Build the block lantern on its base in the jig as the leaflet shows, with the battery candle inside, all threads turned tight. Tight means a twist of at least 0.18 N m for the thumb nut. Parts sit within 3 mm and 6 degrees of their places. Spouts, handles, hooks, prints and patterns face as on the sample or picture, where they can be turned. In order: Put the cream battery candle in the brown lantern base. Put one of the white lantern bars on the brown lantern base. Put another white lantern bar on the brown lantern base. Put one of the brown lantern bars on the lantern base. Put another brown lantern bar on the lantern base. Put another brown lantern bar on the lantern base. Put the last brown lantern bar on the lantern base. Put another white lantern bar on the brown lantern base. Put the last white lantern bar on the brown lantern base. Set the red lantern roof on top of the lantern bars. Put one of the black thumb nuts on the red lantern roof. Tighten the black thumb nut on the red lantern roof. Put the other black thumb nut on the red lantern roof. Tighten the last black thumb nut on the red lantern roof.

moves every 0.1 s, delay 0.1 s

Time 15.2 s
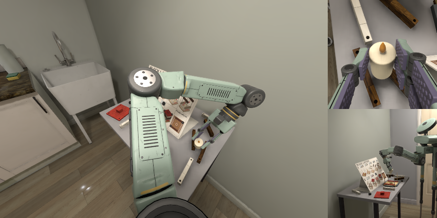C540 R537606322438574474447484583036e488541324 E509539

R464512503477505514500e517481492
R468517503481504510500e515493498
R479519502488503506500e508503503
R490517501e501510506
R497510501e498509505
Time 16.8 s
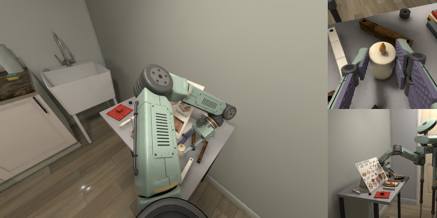C540 R523617323425553460453500588036e493542325 E509539

hold
R500502500500500500515
hold
hold
R500499500
hold
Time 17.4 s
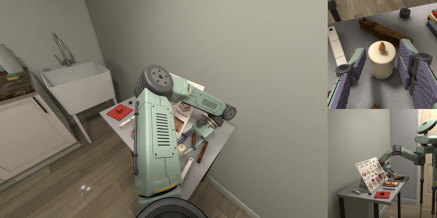C540 R523618323425553460453500588050e493542326 E509539

hold
R500500500502499495500e489500498
R499499500506497488500e469502495
R498497499511495481500e448508492
R497497499514494476500e435514487
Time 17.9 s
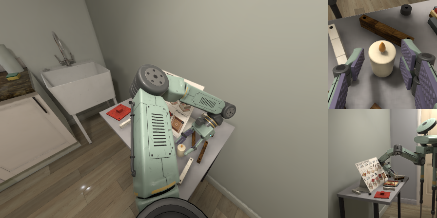C540 R523617323430560461452501588051e487542325 E509539

R497498499516494474500e433512479
R497499499517493474500e435518475
R497500498518493474500
R497501498518493474500
R497502498517494476500
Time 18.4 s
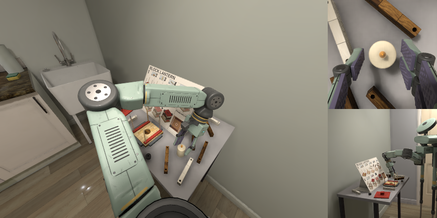C540 R522616322469593478442500582051e454550313 E509539

R498502498516494479500
R499502499511496486500
R500501499506498493500
R500501500
hold
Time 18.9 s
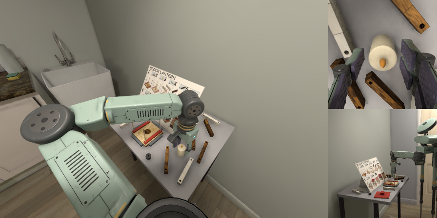C540 R521617321500600500436500577051e434557297 E509539

R500500500499500500500
R500500500499500500481
hold
hold
hold
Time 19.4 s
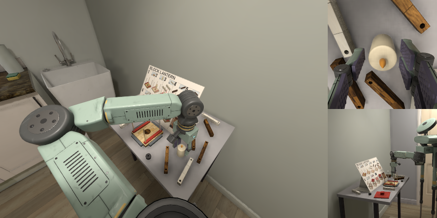C540 R521617321500600500436500577046e434557297 E509539

hold
hold
hold
R500500500500500500495
R500497500
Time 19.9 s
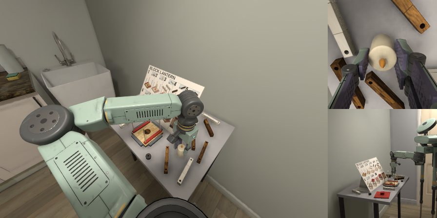C540 R521617321500600500436500577035e434557297 E509539

R500490500
R495480503500497500500
R488469508500492500500
R478464515500481500500
R470468521500468500500
